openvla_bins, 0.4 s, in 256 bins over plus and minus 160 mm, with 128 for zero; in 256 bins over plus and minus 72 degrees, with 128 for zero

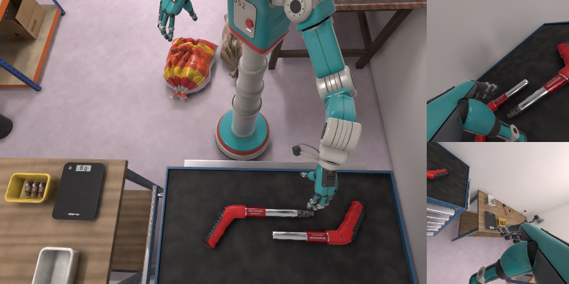R -70 -257 528, 6 33 94, -73 66 -18, 63, tips 10 -8 81, 14 69 82, 3 70 83, -8 70 80, -19 69 68. L 222 115 560, -18 40 90, -9 -92 39, 63, tips 10 8 81, 14 -69 82, 3 -70 83, -8 -70 80, -19 -69 68. Camera 1685, -6 -33 -94

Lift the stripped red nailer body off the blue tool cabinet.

128 128 128 128 128 128 255 128 128 128 128 128 128 128 128 128 128 128 128 128 128 128 80 157 127 125 131 117 255 128 128 128 128 128 128 128 128 128 128 128 128 128 128 128
